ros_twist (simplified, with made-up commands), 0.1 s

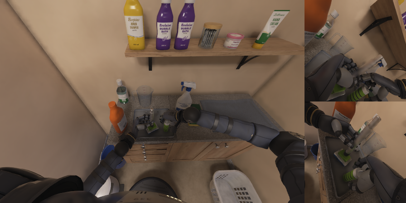R 466 -33 948, 0 0 -100, 60 80 -1, 44, tips 15 17 124, 24 76 125, 6 76 125, -10 40 66, -22 39 60. L 459 66 996, 46 -89 1, -89 -46 -6, 16, tips 15 -31 124, 21 -63 125, 4 -62 125, -12 -62 122, -28 -59 109. Base. Head 8 47. Camera 128 11 1520, 67 10 -74, 14 -99 0

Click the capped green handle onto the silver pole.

right_twist: {linear: {x: 0.000, y: 0.000, z: 0.000}, angular: {x: 0.00, y: 0.00, z: 0.00}}
right_gripper: {position: 0.042}
right_thumb: {thumb_x: -0.001, thumb_y: 0.026, thumb_z: 0.000}
right_index: {index_x: 0.000, index_y: -0.020, index_z: 0.000}
right_middle: {middle_x: 0.000, middle_y: -0.025, middle_z: 0.000}
right_ring: {ring_x: 0.000, ring_y: 0.000, ring_z: 0.000}
right_little: {little_x: 0.000, little_y: 0.000, little_z: 0.000}
left_twist: {linear: {x: 0.000, y: 0.000, z: 0.000}, angular: {x: 0.00, y: 0.00, z: 0.00}}
left_gripper: {position: 0.001}
left_thumb: {thumb_x: 0.000, thumb_y: 0.000, thumb_z: 0.000}
left_index: {index_x: 0.000, index_y: 0.000, index_z: 0.000}
left_middle: {middle_x: 0.000, middle_y: 0.000, middle_z: 0.000}
left_ring: {ring_x: 0.000, ring_y: 0.000, ring_z: 0.000}
left_little: {little_x: 0.000, little_y: 0.000, little_z: 0.000}
cmd_vel: {linear: {x: 0.000, y: 0.000}, angular: {z: 0.00}}
head: {pan: 0.00, tilt: 0.00}
